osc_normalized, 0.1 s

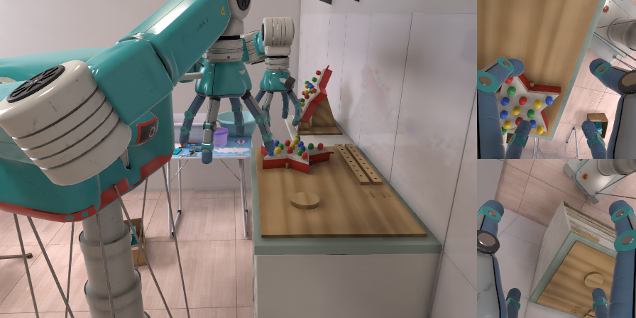R 394 -145 247, 0 0 -100, 1 100 0, 126, tips 0 -73 123, 72 0 123, 0 72 123, -72 0 123. L 383 251 180, 0 0 -100, -21 -98 0, 90, tips 0 52 123, 51 0 123, 0 -52 124, -52 0 123. Base. Camera 603 -685 436, -31 88 -36, 95 32 -2

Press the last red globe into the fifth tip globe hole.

done
